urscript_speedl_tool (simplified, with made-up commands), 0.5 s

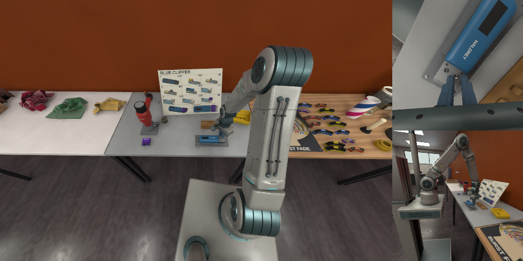R 160 689 462, 0 100 1, -62 -1 78, 12. Base. Camera 730, 0 81 59, 100 0 0

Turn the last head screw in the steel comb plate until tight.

speedl(in_tool([0.001, 0.000, 0.000, 0.00, 0.00, -0.07]), a=5)
rq_move(228)
set_base([0.000, 0.000, 0.000])
